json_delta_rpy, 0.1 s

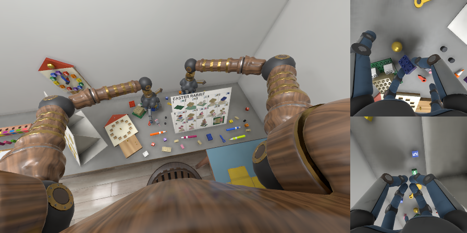R 698 -221 104, 0 0 -100, -56 83 0, 13, tips 0 -16 179, 16 0 179, 0 16 178, -16 0 178. L 649 74 52, 0 0 -100, -19 -98 0, 27, tips 0 24 178, 116 0 177, 0 -24 179, -116 0 176. Base. Camera 104 -13 857, 48 -9 -87, -18 -98 0

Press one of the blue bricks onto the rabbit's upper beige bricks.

{"left": {"position": {"x": 0.1, "y": -0.4, "z": -3.1}, "grip": 0.07}}
